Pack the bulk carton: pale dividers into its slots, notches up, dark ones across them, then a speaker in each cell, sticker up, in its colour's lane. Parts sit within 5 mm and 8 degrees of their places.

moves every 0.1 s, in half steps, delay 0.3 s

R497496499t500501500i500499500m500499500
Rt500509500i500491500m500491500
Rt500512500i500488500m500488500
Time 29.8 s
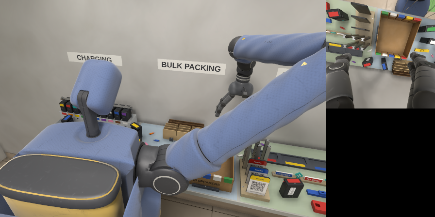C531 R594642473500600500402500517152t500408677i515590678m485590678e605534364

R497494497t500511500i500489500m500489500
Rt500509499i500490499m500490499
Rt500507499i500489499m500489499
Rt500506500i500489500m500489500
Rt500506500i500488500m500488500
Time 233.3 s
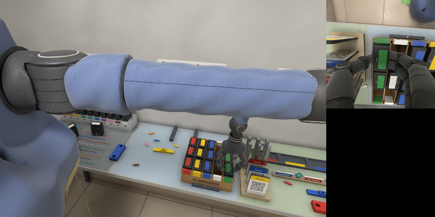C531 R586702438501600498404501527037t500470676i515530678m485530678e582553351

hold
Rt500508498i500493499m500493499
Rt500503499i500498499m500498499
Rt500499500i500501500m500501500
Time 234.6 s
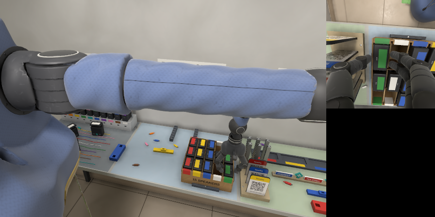C531 R585703438501600499404501527048t500464676i515535678m485535678e582553351

R416438531500472500500
R394454543500466500500
R382474547498462500500
R377488550498460502500
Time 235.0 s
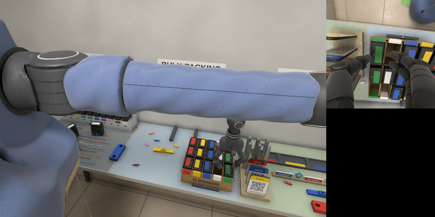C531 R578693442501600499402501518049t500463676i515535678m485535678e582553349

R378496548500460502500
R378496546500460502500
R378496546500460502500
R378498546500460502500e491504609
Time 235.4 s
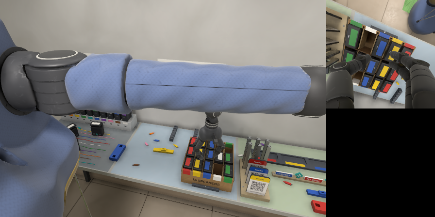C531 R556689451501600499400501493049t500463676i515535678m485535678e583553360

R376498548500460502500e484500617
R379496550500460500500
R376498546498460500500
R378496546500460502500e467508615
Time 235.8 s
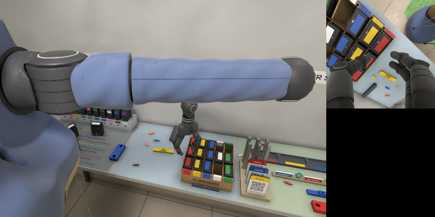C531 R527689463501600499408500460049t500463676i515535678m485535678e581554389

R380496545500460502500e459506617
R380498545500460502500e450506620
R380498545500460502500e443508617
R380498545500460502500e433508617
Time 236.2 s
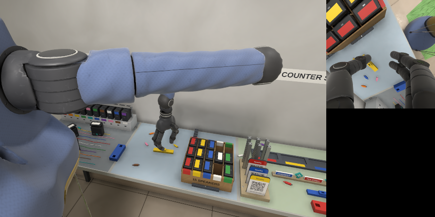C531 R501689474501600499425500434049t500463676i515535678m485535678e573556417

R378496548500460500500
R378496548502460500500
R380498545502460502500
R380498545500460502500e415504596
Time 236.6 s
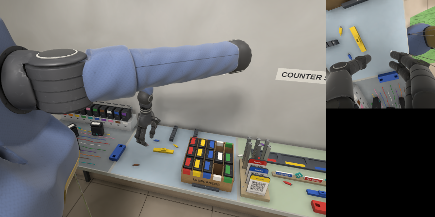C531 R478689484500600499446499416049t500463676i515535678m485535678e562557438

R380498545500460502500e407502593
R378496548500460500500e404504588
R380498545500460500500e400508580
R378498548502460502500e399506572
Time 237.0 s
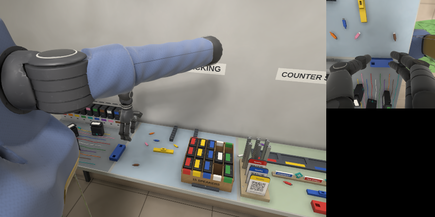C531 R448689497500600499478499403049t500463676i515535678m485535678e537559468

R380498547502460502500e394502567
R380496545502460502500
R380498545502462502500
R380498545502462500500
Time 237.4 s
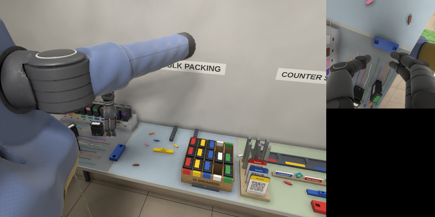C531 R422689508500600499508499400049t500463676i515535678m485535678e513559486

R378498548502460500500e384500545
R380498547502460502500e383494539
R380498545500460502500
R380498545500460502500
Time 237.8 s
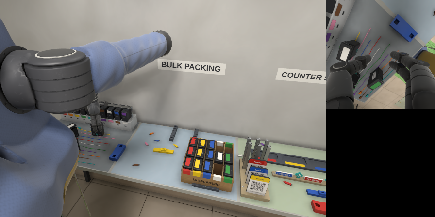C531 R399690517501600499534499406049t500463676i515535678m485535678e494560495

R382496547502460502500
R384496547504462501500
R390498544502464502500
R414498533502472500500
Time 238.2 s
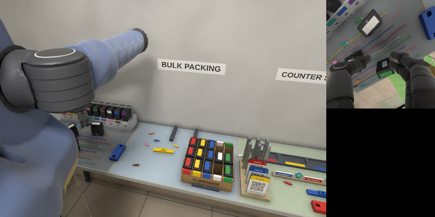C531 R370690530500600498564499423049t500463676i515535678m485535678e460559504

R441498522502480500500
R469496509502490502500
hold
hold
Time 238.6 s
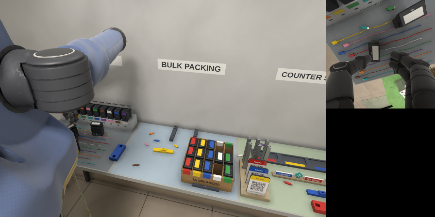C531 R349690539501600499581499441049t500463676i515535678m485535678e439558505

hold
R498522498e486512500
R494546501e481528497
R494556501
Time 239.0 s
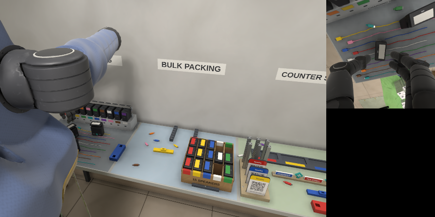C531 R346689540500600499582500443049t500463676i515535678m485535678e438558505

R496554501
R499548496502502500500
R499532496
R499514496
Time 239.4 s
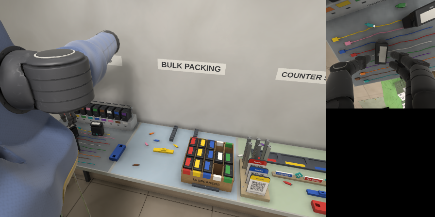C531 R346699540500600499582500443049t500463676i515535678m485535678e435565504

hold
R498498498
hold
Rt500504500i500496500m500496500
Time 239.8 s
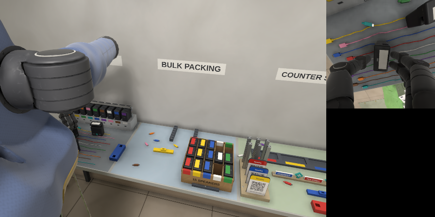C531 R346706540500600500582500443049t500463676i515535678m485535678e434568504

Ri500495500m500495500
Rt500504500i500495500m500495500
Rt500504500i500495500m500495500
Rt500504500i500495500m500495500
Rt500500501i500499500m500499500
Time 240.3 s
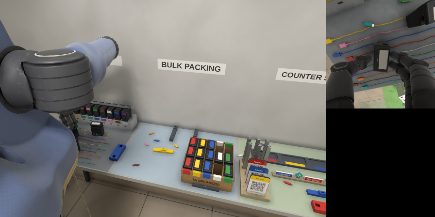C531 R346706540500600500582500443043t500466676i515532678m485532678e434568504

Rt500504499i500497499m500497499
Rt500509497i500494498m500494498
R498494498t500512496i500491497m500491497
R500474498
R501446496t500512497i500490498m500491498
R515416491500506500500i500491498
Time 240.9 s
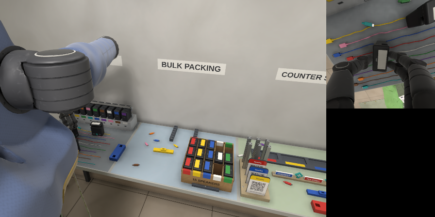C531 R346706540500600500582500443038t500468677i515529678m485529678e434568504

R534396484500512500500
R560396473498522500500t500511497
R585416463498530498500
R606444455498536498500e612472493
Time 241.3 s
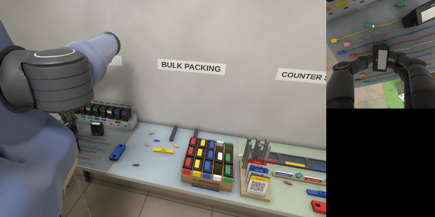C531 R348693539500600501580501440037t500469676i515529678m485529678e443558505

R613466452498540498500
R617484449498542498500
R619492449498542498500
R619498447498542500500e624506464
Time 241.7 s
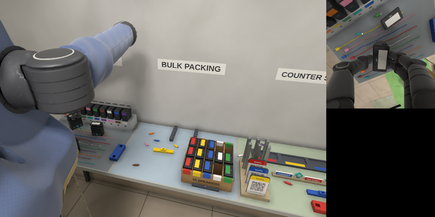C531 R368677531500600501564501423037t500469676i515529678m485529678e467550503

R619498447498542498500
R619498447498542498500
R617498447498542498500
R617498449498542498500e615504439
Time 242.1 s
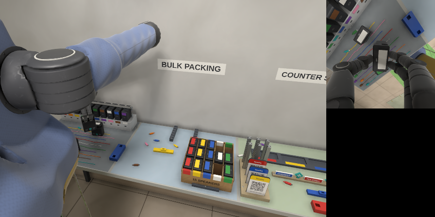C531 R390676521499600501540501409037t500469676i515529678m485529678e488551498

R615498449498542498500e612498434
R617496447498542498500e611502426
R617496447500542498500e610504418
R615498448500542500500e604502411
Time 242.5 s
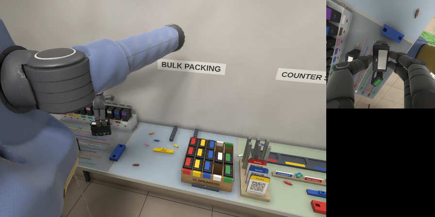C531 R417676510500600500509500400037t500469676i515529678m485529678e514552486

R615496449498542500500
R615496448498542498500
R615496449500540498500
R615498450500542498500e589500383
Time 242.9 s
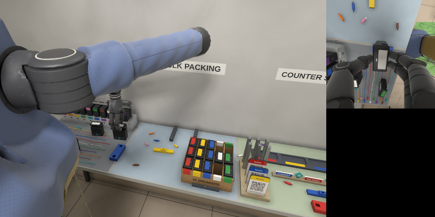C531 R446676497499600501473500404037t500469676i515529678m485529678e544552462

R615496449498542498500e584496378
R615496449498542498500e577496373
R617496447500542498500e566498369
R615494449500540498500e560498366
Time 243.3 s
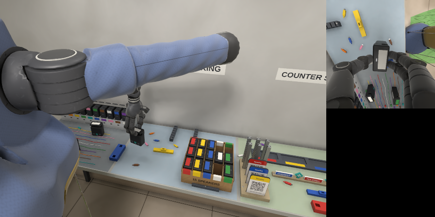C531 R472676486500600500444500417037t500469676i515529678m485529678e563552437

R615496451500540500500e549502364
R615496449500542500500e543502361
R617496449500542498500e534502366
R615496449500542498500e526502370
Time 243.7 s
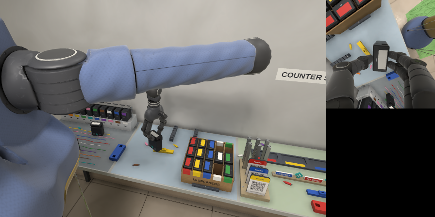C531 R498676475500600500421500439037t500469676i515529678m485529678e577552407

R615496450500542498500
R617496449500542498500
R617496449500542498500
R617496449500542498500
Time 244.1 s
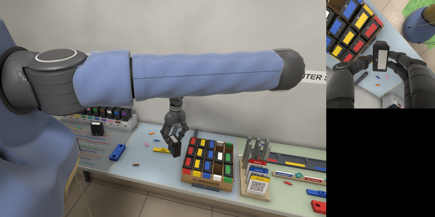C531 R524676463499600500406499467037t500469676i515529678m485529678e583552378

R615494449500540498500
R613494450500540498500
R606496453500538498500e491506424
R583496463500530498500e492512444
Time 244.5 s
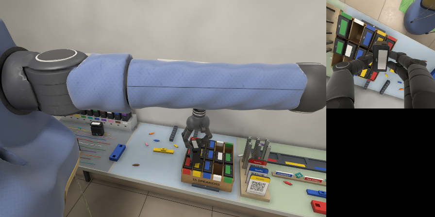C531 R551676452499600500400499499037t500469676i515529678m485529678e583553354

R556496474500522498500e495508468
R526496487e500496486
R504494497502502498500e499494496
Re500500498
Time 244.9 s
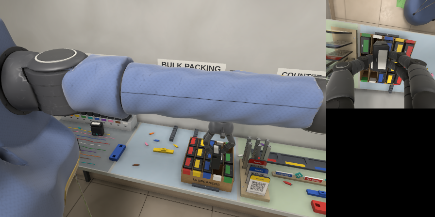C531 R571676443499600500403499524037t500469676i515529678m485529678e581554341

hold
hold
hold
R496514499
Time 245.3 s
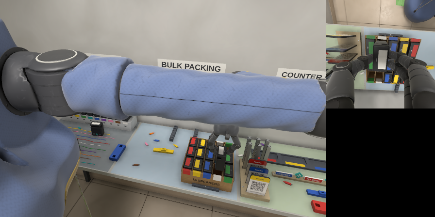C531 R574676442500600500404500527037t500469676i515529678m485529678e581554341

R494534499498500500500
R494540499
R496540499
R497544496
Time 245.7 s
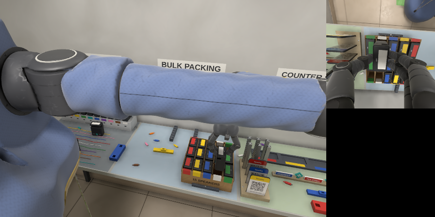C531 R573678442500600500404500527037t500469676i515529678m485529678e581553341

R497548496
R496548499
R498544498
R498532498
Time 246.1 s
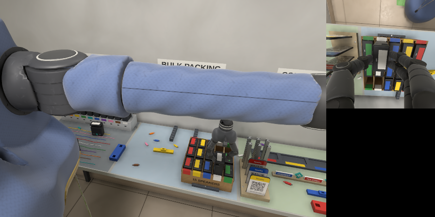C531 R573688442500600499404500527037t500469676i515529678m485529678e582553347

R498520498
R498506498
R497498496
hold
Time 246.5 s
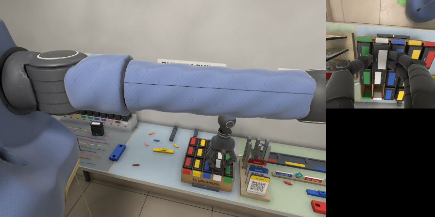C531 R573699442500600499404500527037t500469676i515529678m485529678e583553353

hold
Rt500508498i500493498m500493498
R498494498t500503499i500498499m500498499
Rt500499500i500501500m500501500
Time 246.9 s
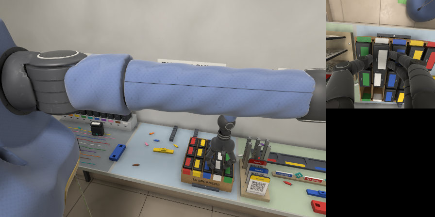C531 R573700442500600499404500527037t500469676i515529678m485529678e583553353

R496490499t500498500i500502500m500502500
R490472504t500497500i500503500m500503500
R477456510t500495500i500506500m500506500e497506494
R446452528t500487500i500514500m500514500
R415456545500498500500t500480500i500520500m500520500
R396470557i500518500m500518500
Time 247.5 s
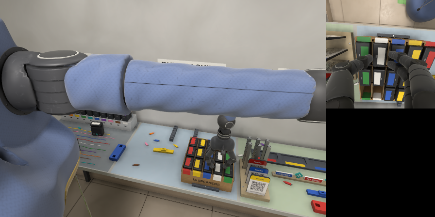C531 R572696443500600499404500527043t500466676i515532678m485532678e582554351

R389484560i500511500m500511500
R387492560500498502500t500496500
R388496558500496502500
R388498558e490498615
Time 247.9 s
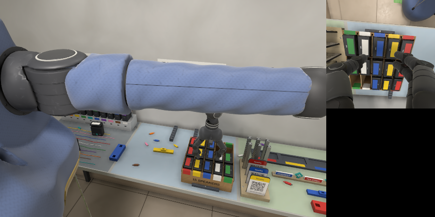C531 R553689453501600500403501526081t500447677i515551678m485551678e583553366

R388498558500498500500
R389496560500498500500
R388498558500498502500
R389496560500496502500
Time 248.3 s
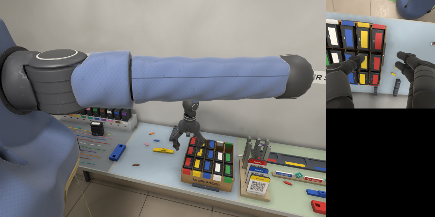C531 R530689467501600500403501524085t500445677i515553678m485553678e581553391

R388496558e456504619
R388496558500498502500e451500616
R389498560500498502500e445506613
R391498560e438508610
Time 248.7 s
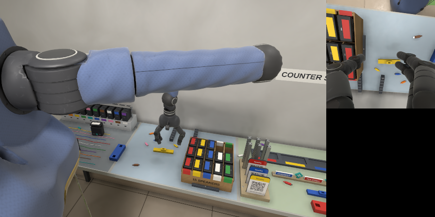C531 R506689481501600499402501522085t500445677i515553678m485553678e572554418

R389496560500498500500
R388496558500496500500
R388498558e429508594
R390498558502498502500e422510589
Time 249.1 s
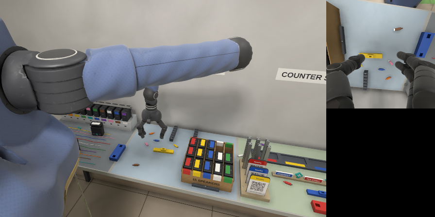C531 R485689493500600499402500521085t500445677i515553678m485553678e562555438

R389498560e417512585
R390498558500498500500e413512582
R389496560500496500500e412510576
R389496560e409510571
